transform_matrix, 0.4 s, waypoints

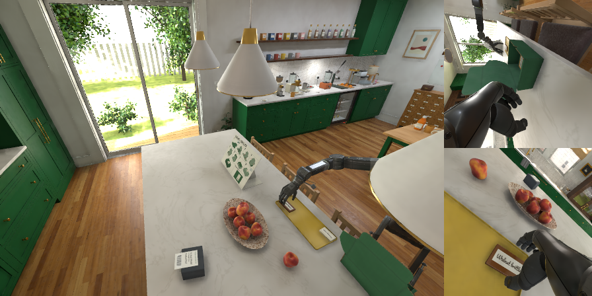R 488 -621 57, -1 0 -100, 97 -24 -1, 70, tips 15 5 125, 21 91 126, 4 90 125, -13 90 122, -27 88 109. L 627 134 124, 69 -21 -69, 30 95 0, 31, tips 15 -24 125, 21 -70 126, 4 -70 125, -13 -70 122, -27 -72 109. Base. Camera 1397 -211 1042, -53 -66 -53, -77 63 -1
right matrix: 0.241 0.971 -0.005 0.488 0.971 -0.241 0.004 -0.621 0.002 -0.006 -1.000 0.057; gripper: 0.070; thumb: 0.015 0.005 0.125; index: 0.021 0.091 0.126; middle: 0.004 0.090 0.125; ring: -0.013 0.090 0.122; little: -0.027 0.088 0.109
left matrix: -0.658 0.299 0.691 0.627 0.210 0.954 -0.213 0.134 -0.724 0.005 -0.690 0.124; gripper: 0.031; thumb: 0.015 -0.024 0.125; index: 0.021 -0.070 0.126; middle: 0.004 -0.070 0.125; ring: -0.013 -0.070 0.122; little: -0.027 -0.072 0.109
base: 0.000 0.000 0.000

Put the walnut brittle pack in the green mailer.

right matrix: 0.241 0.971 -0.003 0.486 0.971 -0.241 0.002 -0.619 0.001 -0.004 -1.000 0.026; gripper: 0.071; thumb: 0.015 0.004 0.125; index: 0.021 0.090 0.125; little: -0.027 0.092 0.108
left matrix: -0.657 0.299 0.692 0.627 0.210 0.954 -0.214 0.134 -0.724 0.004 -0.690 0.124
